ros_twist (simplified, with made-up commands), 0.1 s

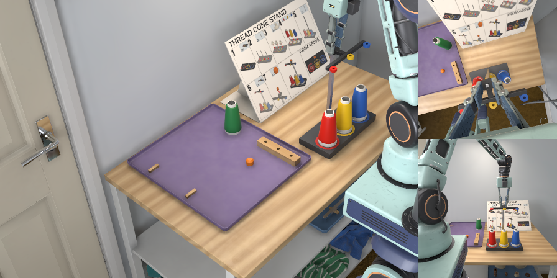R 454 -297 322, 9 0 -100, -1 -100 0, 25. Base. Camera -394 1028 1287, 56 -52 -65, -72 -69 -7

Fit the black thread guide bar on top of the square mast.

twist: {linear: {x: 0.000, y: 0.000, z: 0.000}, angular: {x: 0.00, y: 0.00, z: 0.00}}
gripper: {position: 0.044}
cmd_vel: {linear: {x: 0.000, y: 0.000}, angular: {z: 0.00}}
